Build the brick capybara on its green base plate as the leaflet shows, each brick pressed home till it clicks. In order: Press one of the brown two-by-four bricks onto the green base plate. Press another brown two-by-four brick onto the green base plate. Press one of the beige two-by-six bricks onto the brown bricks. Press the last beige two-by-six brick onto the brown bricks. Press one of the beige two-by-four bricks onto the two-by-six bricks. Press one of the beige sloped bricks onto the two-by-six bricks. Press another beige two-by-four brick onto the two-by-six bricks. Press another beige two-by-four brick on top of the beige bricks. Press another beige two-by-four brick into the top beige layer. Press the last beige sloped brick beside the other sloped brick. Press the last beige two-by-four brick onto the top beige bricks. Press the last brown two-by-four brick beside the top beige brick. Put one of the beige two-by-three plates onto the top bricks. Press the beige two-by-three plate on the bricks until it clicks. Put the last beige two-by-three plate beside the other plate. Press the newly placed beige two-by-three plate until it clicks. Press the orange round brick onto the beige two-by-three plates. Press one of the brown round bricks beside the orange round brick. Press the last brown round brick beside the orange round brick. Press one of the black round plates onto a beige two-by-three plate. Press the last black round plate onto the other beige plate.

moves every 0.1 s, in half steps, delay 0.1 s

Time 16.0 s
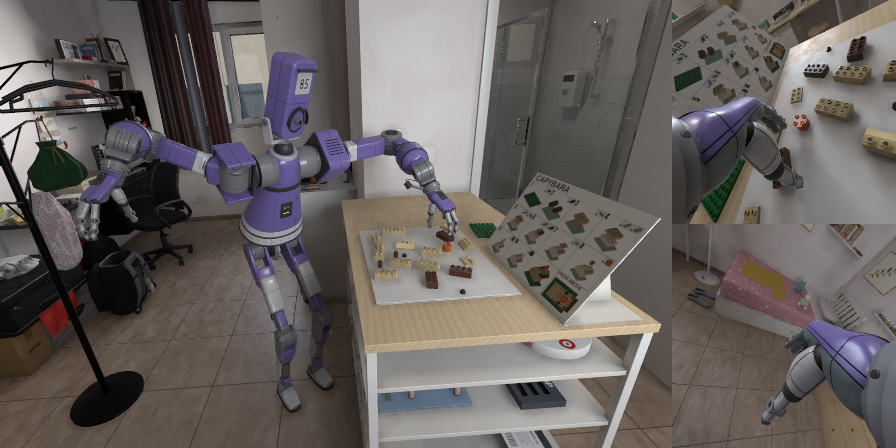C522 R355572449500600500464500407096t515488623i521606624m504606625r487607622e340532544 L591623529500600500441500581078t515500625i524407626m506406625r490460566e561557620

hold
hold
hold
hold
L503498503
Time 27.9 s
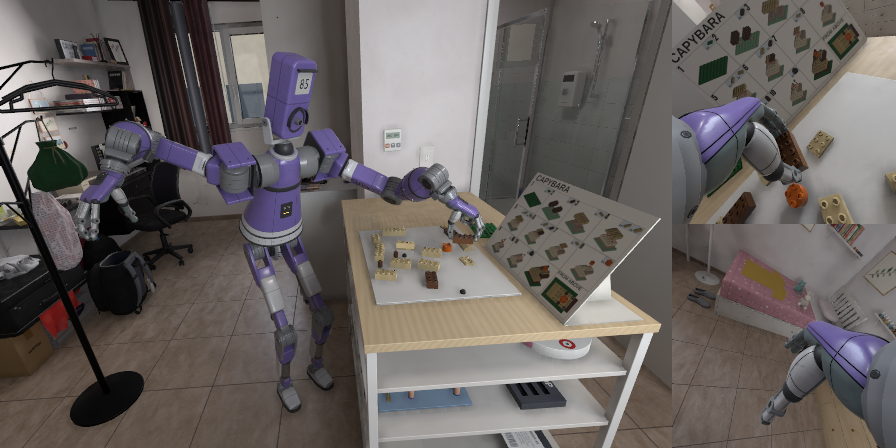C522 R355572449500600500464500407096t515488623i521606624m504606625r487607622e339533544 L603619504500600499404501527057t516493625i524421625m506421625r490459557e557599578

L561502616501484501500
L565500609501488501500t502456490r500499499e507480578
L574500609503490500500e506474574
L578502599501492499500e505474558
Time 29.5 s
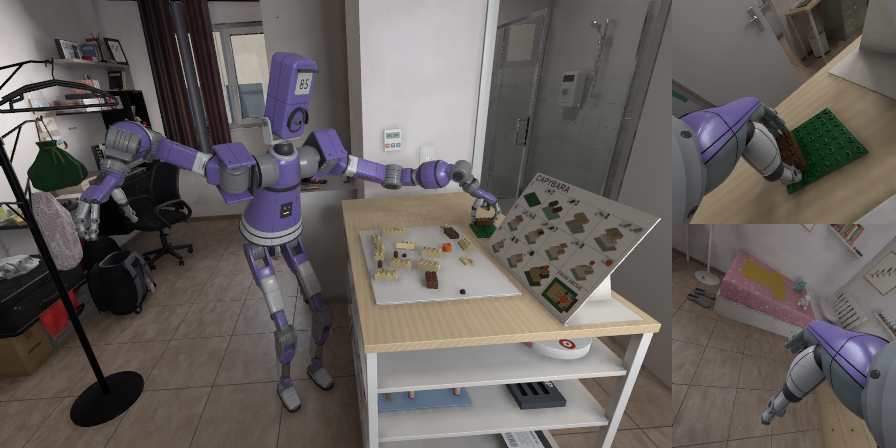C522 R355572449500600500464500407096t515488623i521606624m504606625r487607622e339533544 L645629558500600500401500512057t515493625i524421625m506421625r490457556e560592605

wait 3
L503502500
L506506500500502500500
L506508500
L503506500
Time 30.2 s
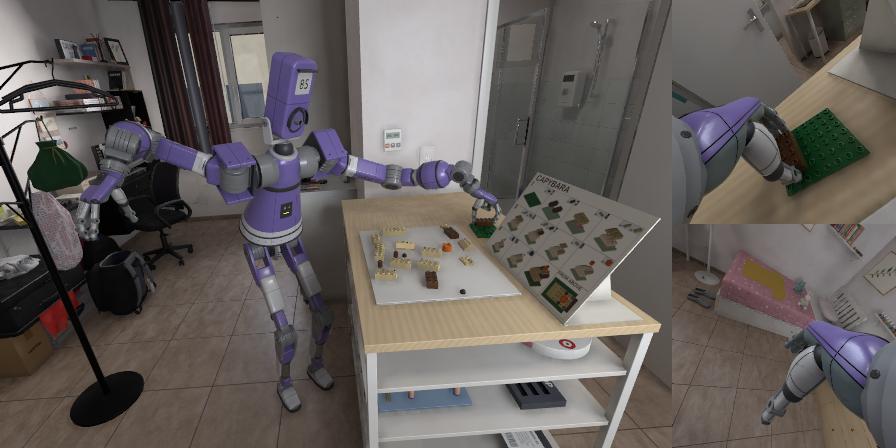C522 R355572449500600500464500407096t515488623i521606624m504606625r487607622e339533544 L645630558500600500401500512057t515493625i524421625m506421625r490457556e560592605

L500506500
hold
L500508500
L500512500
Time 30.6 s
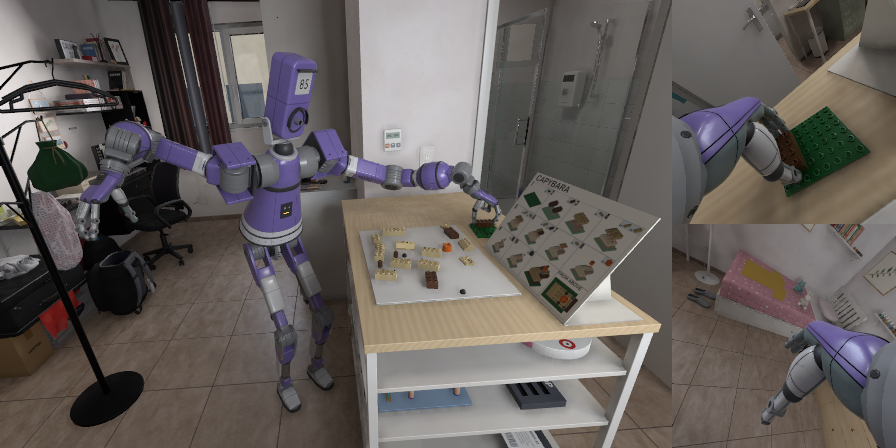C522 R355572449500600500464500407096t515488623i521606624m504606625r487607622e339533544 L645631558500600500401500513057t515493625i524421625m506421625r490457556e560593605

L500516500
L500522500
hold
L499522501
hold
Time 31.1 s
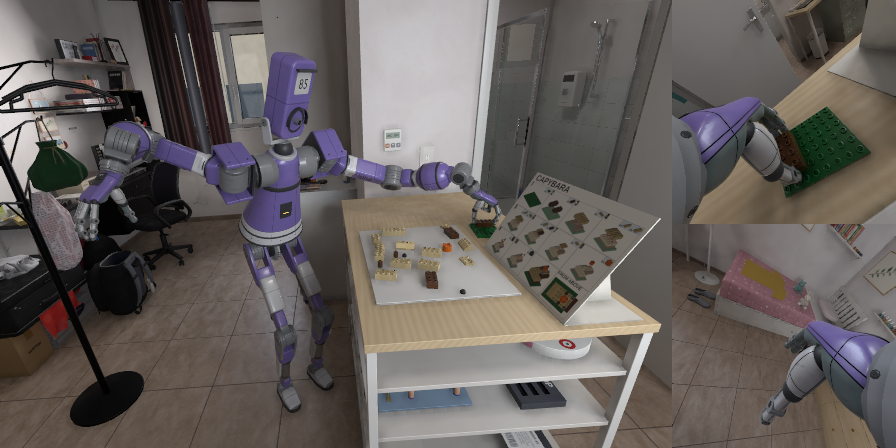C522 R355573449500600500464500407096t515488623i521606624m504606625r487607622e339533544 L646631558501600500401501512057t515494625i524422625m506422625r490457556e560593604

hold
L500512500
L500506500
L500504500500500500500
hold
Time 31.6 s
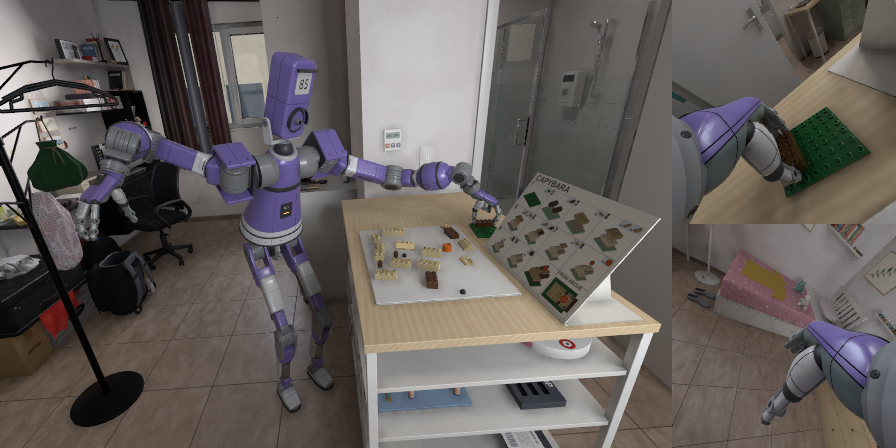C522 R355572449500600500464500407096t515488623i521606624m504606625r487607622e339533544 L646631558500600500401500512057t515494625i524422625m506422625r490457556e560593604

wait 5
L500500500
L500496500
hold
L500496503
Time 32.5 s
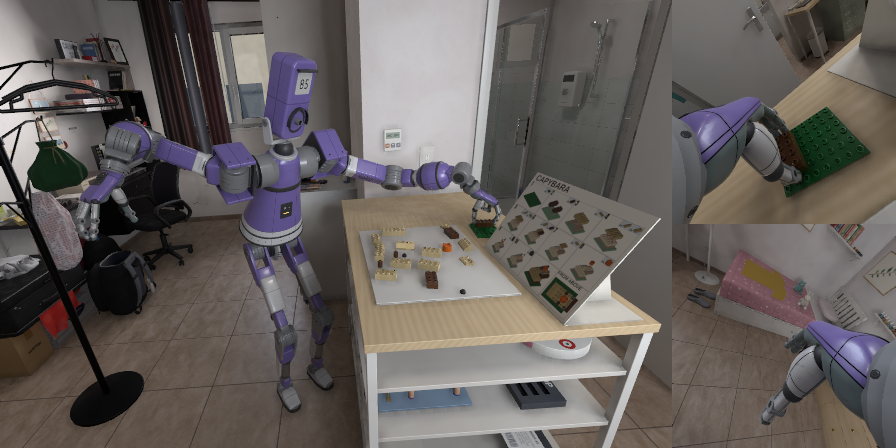C522 R355572449500600500464500407096t515488623i521606624m504606625r487607622e339533544 L645631558500600500401500512057t515494625i524422625m506422625r490457556e560593605

hold
L499502501
L499506499
L500506500
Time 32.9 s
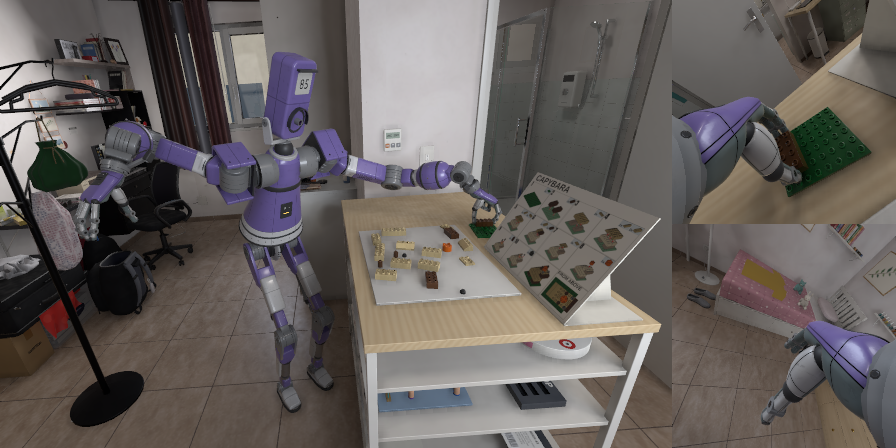C522 R355572449500600500464500407096t515488623i521606624m504606625r487607622e339533544 L645630559500600500401500512057t515494625i524422625m506422625r490457556e560593605

L500508500
L500512500
L500516500
L500520500
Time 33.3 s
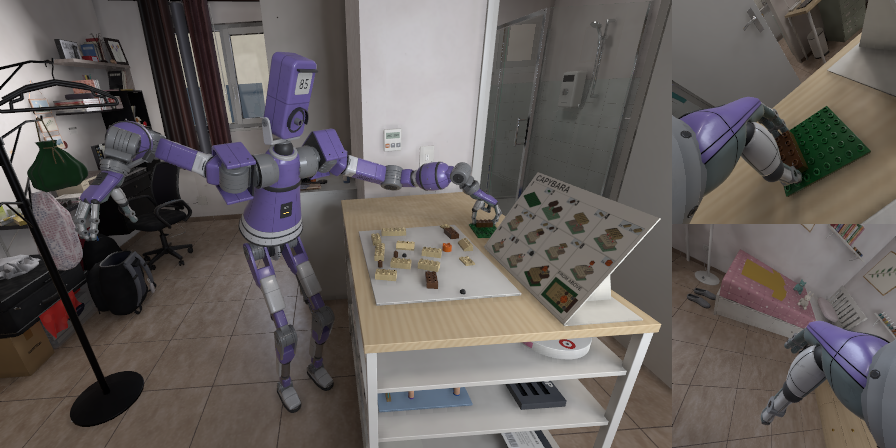C522 R355572449500600500464500407096t515488623i521606624m504606625r487607622e339533544 L645631559501600500401501512057t515494625i524422625m506422625r490457556e560593605

L500522500
hold
hold
L500528500
L500534500
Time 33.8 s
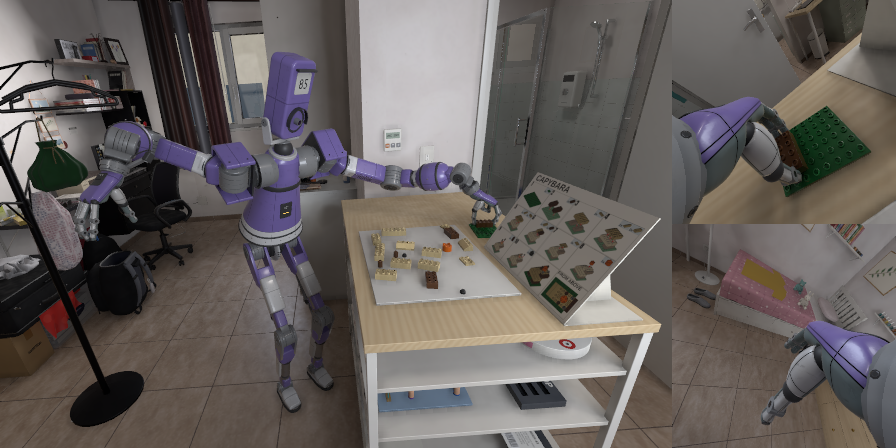C522 R355573449500600500464500407096t515488623i521606624m504606625r487607622e339533544 L645631559501600499401501512057t515494625i524422625m506422625r490457556e560593605

L500538500
L500538500
hold
hold
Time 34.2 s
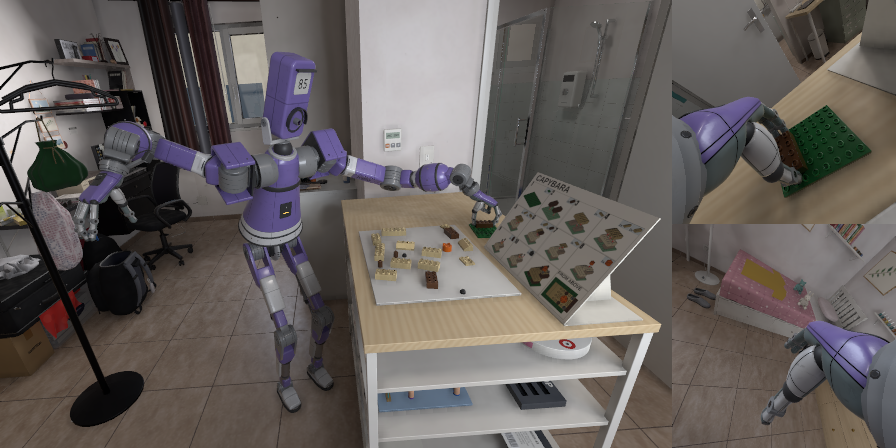C522 R354573449500600500464500407096t515488623i521606624m504606625r487607622e339533544 L646632558501600499401501512057t515495624i523423625m506423624r490457556e560594605

L499528501
L499520501
L499518501
L497516500
hold
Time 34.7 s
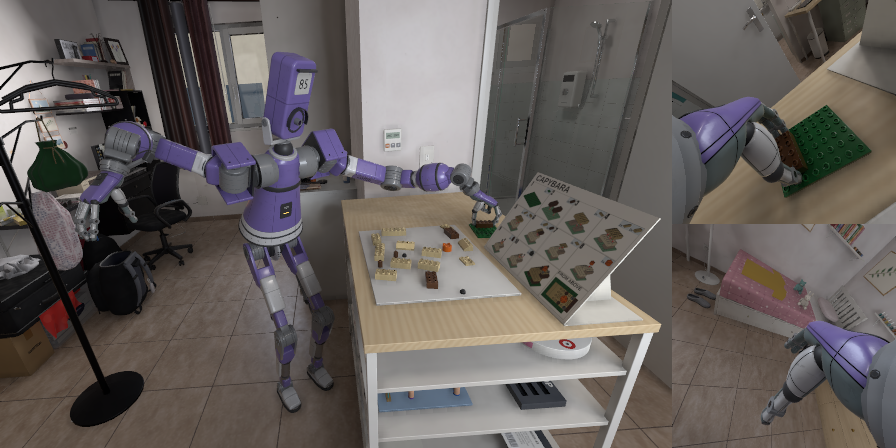C522 R355573449500600500464500407096t515488623i521606624m504606625r487607622e339533544 L646632558501600499401501512057t515495625i523423625m506423624r490457556e560594605

L499516501
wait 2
L499498501
L499478501
L500452500
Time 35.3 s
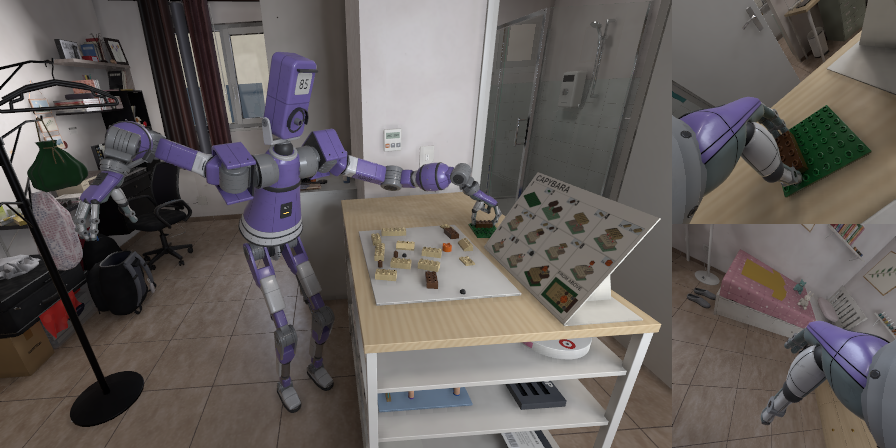C522 R355572449500600500464500407096t515488623i521606624m504606625r487607622e339533544 L645632559500600500401500512057t515495625i524423625m506423625r490457556e560594605

L500434500
L499438499
L500452500
L500474500
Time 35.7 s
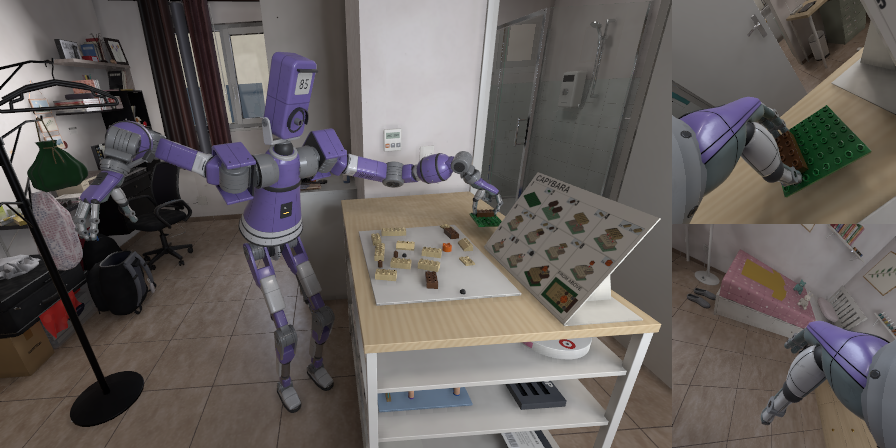C522 R355572449500600500464499407096t515488623i521606624m504606625r487607622e339533544 L645619558500600500401500512057t515495625i524423625m506423625r490457556e561590605

L500490500
hold
hold
hold
B501498502
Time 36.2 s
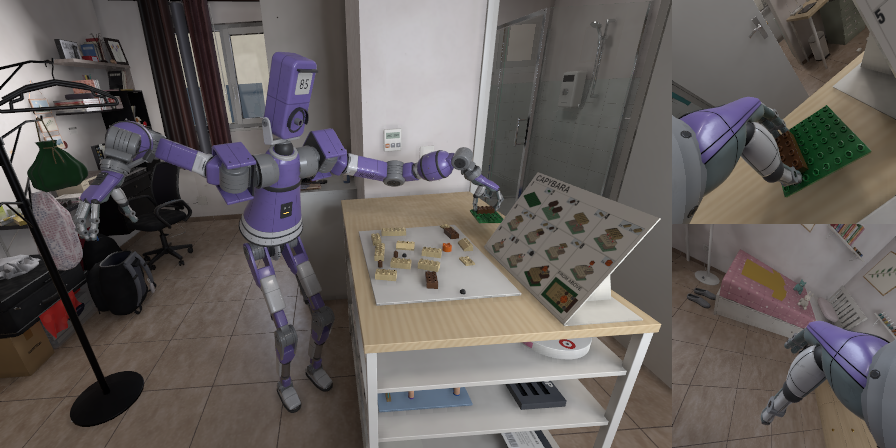C522 R355572449500600500464500407096t515488623i521606624m504606625r487607622e339533544 L645617559500600500401500512057t515495625i524423625m506423625r490457556e562588604

B503495507
B505491512
B507487517
B509483522
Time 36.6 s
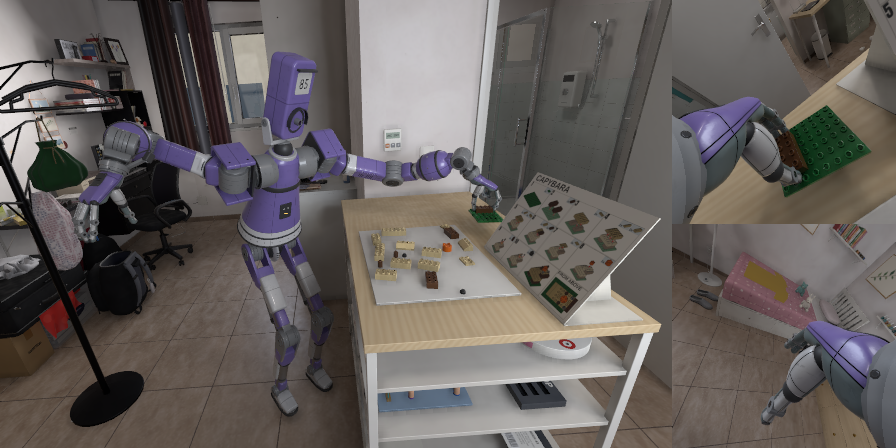C522 R357572445500600499466499406096t515488623i521606624m504606625r487607622e339533540 L645617561500600500400500510057t515495625i524423625m506423625r490457556e560588604

B511479526
B513476530
B515473534
B517471538
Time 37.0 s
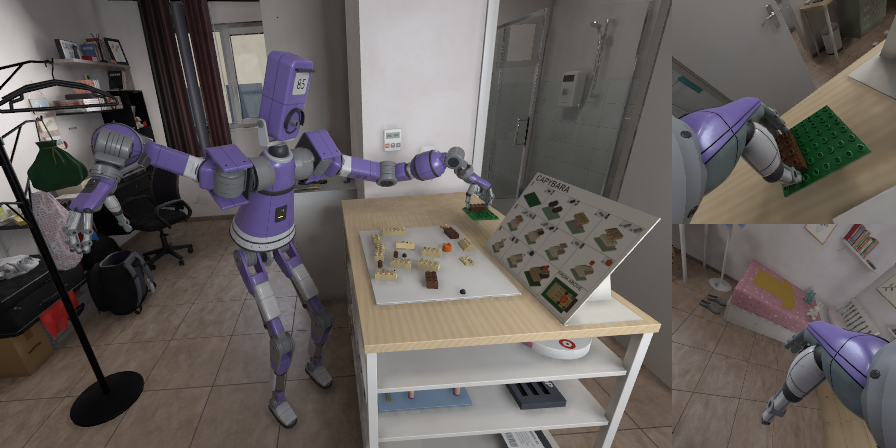C522 R364572429500600499474499403096t515488623i521606624m504606625r487607622e338533523 L640617568500600500400500502057t515495625i524423625m506423625r490457556e554588605

B518469541
B519468543
B520466545
B521464548
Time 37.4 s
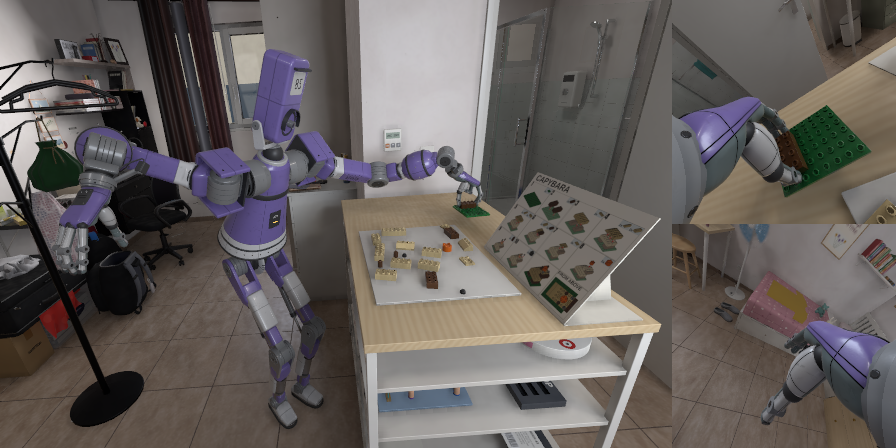C522 R377572406500600500486499401096t515488623i521606624m504606625r487607622e339533497 L634617579500600500401500489057t515495625i524423625m506423625r490457556e544588604

B521463548
B522463549
B523462551
B522462551
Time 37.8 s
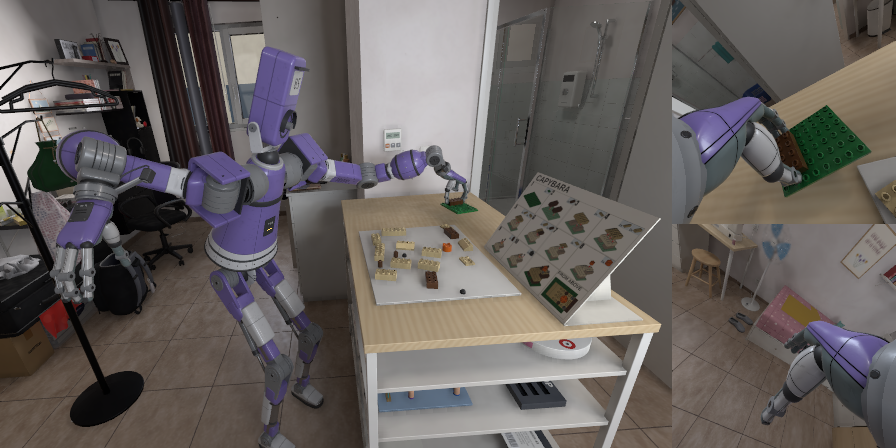C522 R395572381500600499501499400096t515488623i521606624m504606625r487607622e345533466 L624617590500600500403500475057t515495625i524423625m506423625r490457556e531588602

B521463548
B521464546
B520465546
B519467545
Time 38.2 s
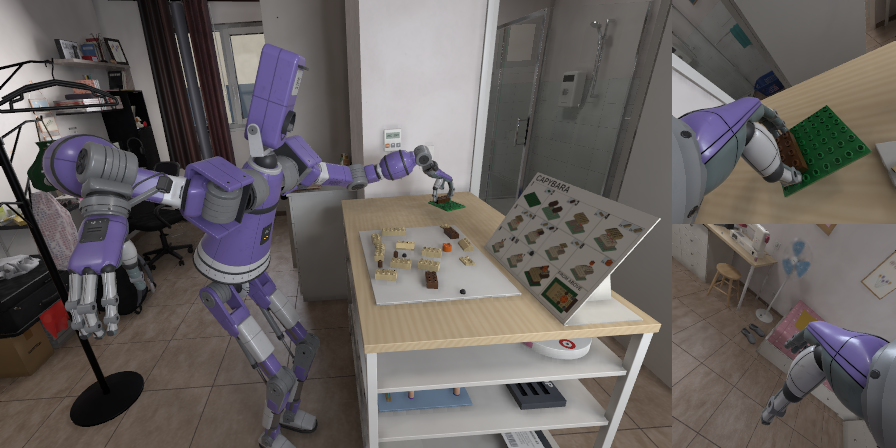C522 R417572359500600500516500401096t515488623i521606624m504606625r487607622e355533436 L613617599500600500408500461057t515495625i524423625m506423625r490457556e520588598

B518469541
B517471538
B515473535
B513476531
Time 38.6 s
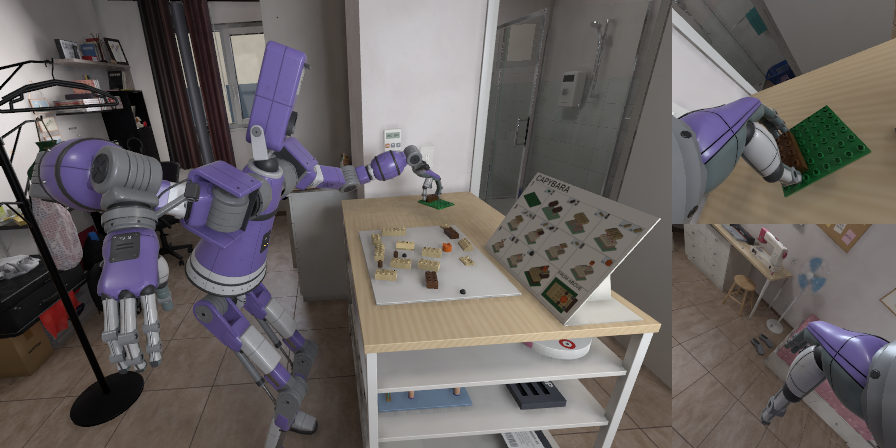C522 R438572344500600500527500404096t515488623i521606624m504606625r487607622e367533412 L603617606500600500413500450057t515495625i524423625m506423625r490457556e510588593

B511480526
B510483522
B507487517
B505490512
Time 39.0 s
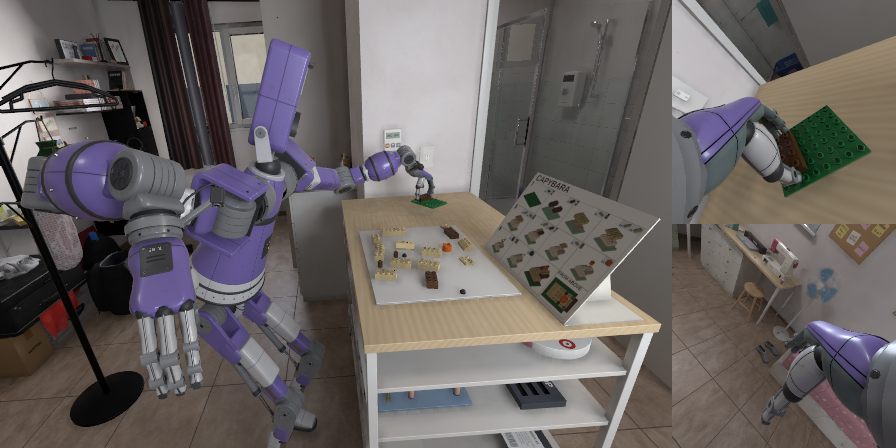C522 R452572335500600500535500406096t515488623i521606624m504606625r487607622e377533397 L596617610500600500417500444057t515495625i524423625m506423625r490457556e504588589

B503494508
L499500501
hold
hold
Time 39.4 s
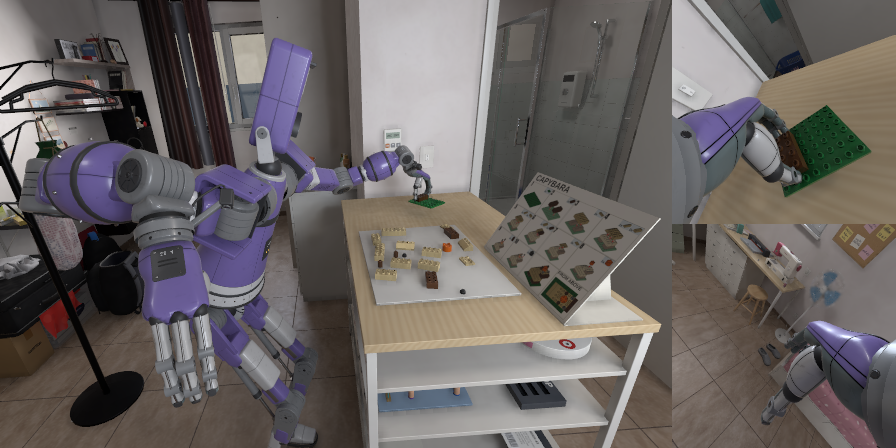C522 R455572334500600500537500407096t515488623i521606624m504606625r487607622e380533392 L595617611500600500419500442057t515495625i524423625m506423625r490457556e502588588

hold
hold
hold
hold
